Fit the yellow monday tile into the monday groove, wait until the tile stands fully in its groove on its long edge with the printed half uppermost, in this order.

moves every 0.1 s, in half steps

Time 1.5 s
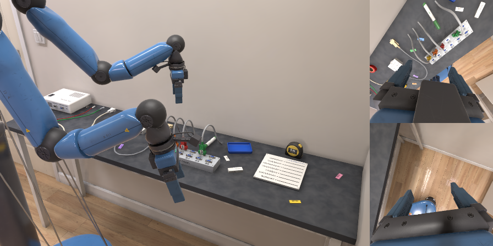C528 R492642421527596497501497400094e404615438 L487636567500600500514500401094e412603558

R500500500500500500464 L500500500500500500460
R505502523500492500500 L496502498499502499460
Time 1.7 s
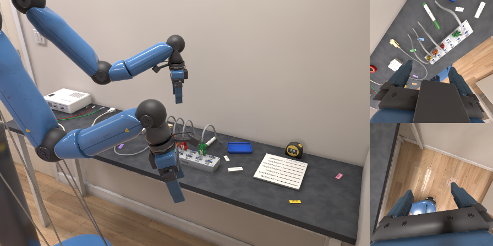C528 R492642422527596498502497400094e404615438 L487636567500600500514500401094e412603558

R511504558501478499500 L489506497496502496460
R513504587503468497500 L480512496492504494500
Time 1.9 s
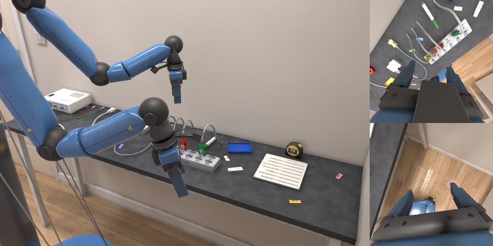C528 R494643429528596501513498401085e404615440 L486637566502600498513498401073e410604558

R511506602503462497500 L476514495490506493460
R506508609503460497500 L473514492490506493460
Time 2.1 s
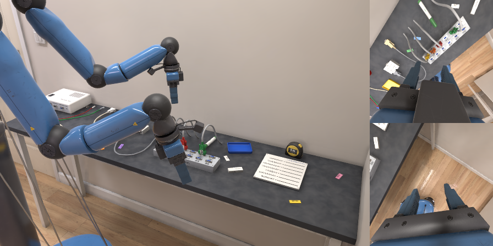C528 R495643441528596506527498404058e404615442 L483639565505600494510494401054e406606558

R502508610504462499500 L471512492489506491470
R498510609504462499500 L469510490488506490500
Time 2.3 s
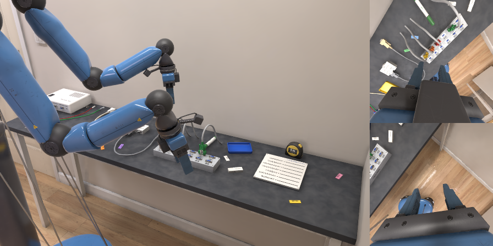C528 R496644454527596511541499409058e404615445 L479640564508599489507489401033e402609559

R493510607503460497500 L469508488488506490500
R486512606503460497500 L466506488490506490500
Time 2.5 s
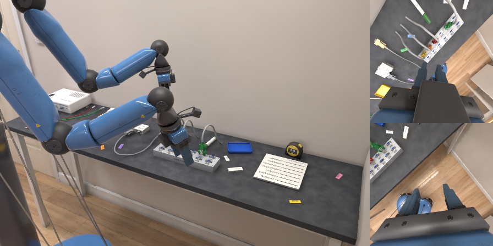C528 R495646466526595516555499416058e404615448 L476641563512598485505484401024e397612559

R482512607504462499500 L465506486490506490500
R476514607506462497500 L467504485488506490500
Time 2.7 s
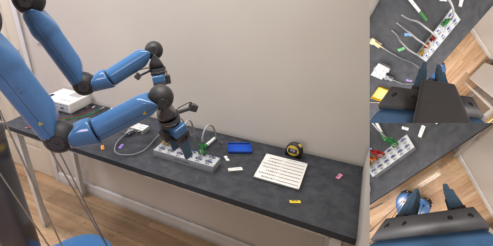C528 R493647478524595521567500425058e404615450 L472642561516597481501480402024e391614558

R472514605506462497500 L468500486489506488500
R467516602504462499500 L467498485490506490500
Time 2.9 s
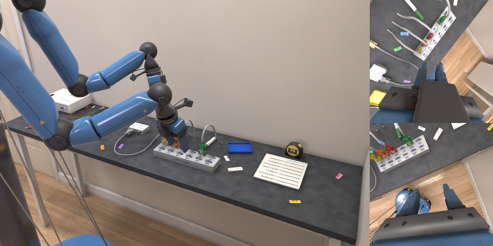C528 R489649490521594526577500436058e403615453 L468642560519595476498476403024e386616558

R463518601506462497500 L467496485490506490500
R457520598506464497500 L468494486490506490500
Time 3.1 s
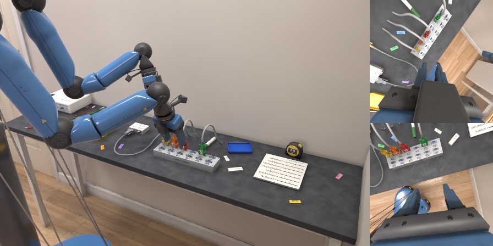C528 R485651501518594530585501448058e402615455 L465641558523593472495473404024e381618557

R453524596506464497500 L468494483492506491500
R450526593506464497500 L468492483492506491500
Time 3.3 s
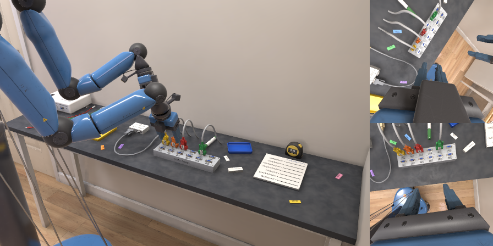C528 R480654512514593534592500461058e401615458 L461640556525592469492470405024e377619557

R446530589506464500500 L471492486492506491500
R443538583507466499500 L475492488495504491500
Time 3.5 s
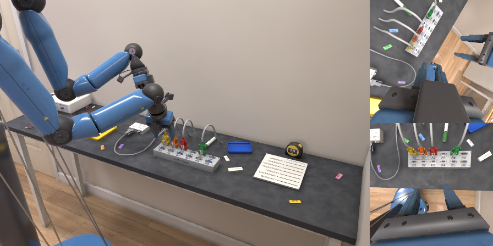C528 R474658522509592538596501474058e400615460 L458639555528590466489468406024e372620556

R442544576506468497500 L478490488495502491500
R444554566504472499500 L481490488495504494500
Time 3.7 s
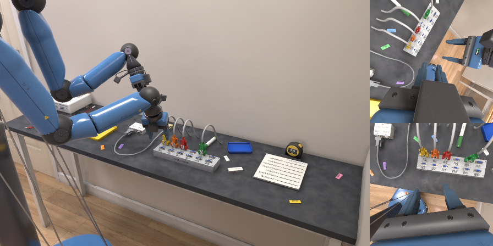C528 R467663530505591540599500485058e398616462 L456638554530588464487466407024e369620555

R450564552504476499500 L482492489496504496500
R462566533504484499500 L486494491496502496500
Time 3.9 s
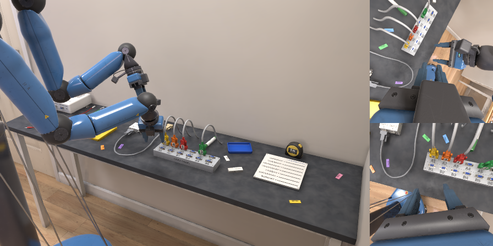C528 R462671535502591542600500494058e397616463 L454637553531587462485465407024e367620554

R477558513503492500500 L488494492496502496500
R489538502 L492496494
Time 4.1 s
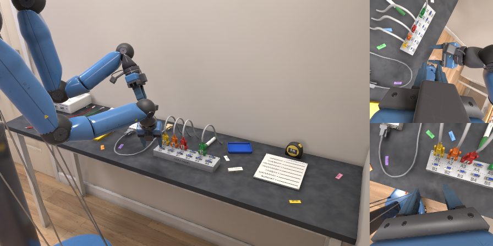C528 R460677536501591542600500496058e396616463 L452637552532586461484464408024e365621554

R496516498
hold
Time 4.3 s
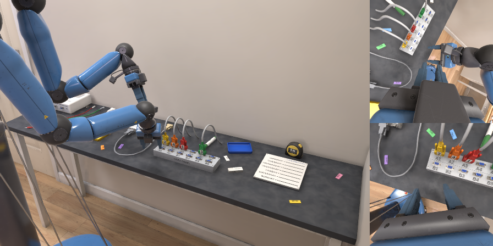C528 R460678536501591542600500496058e396616463 L452637552532586461484464408024e364621554

hold
hold
B501500500
